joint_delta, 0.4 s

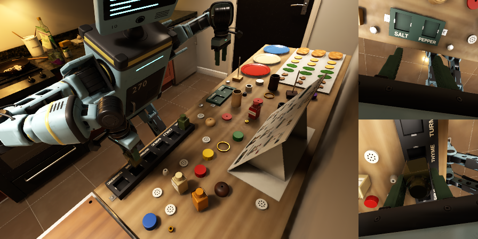R joints 140 78 -109 131 -77 89 139, 351 -331 969, -8 8 -99, -100 -5 7, 44. L joints 150 74 -101 133 -69 98 59, 344 315 1057, 1 -1 -100, -2 -100 1, 55. Torso joints 411. Base. Camera 805 -542 1479, -53 56 -64, 78 62 -10

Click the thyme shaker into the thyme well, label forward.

R465504486505462465528492 L474598502473443540382500 B500500500
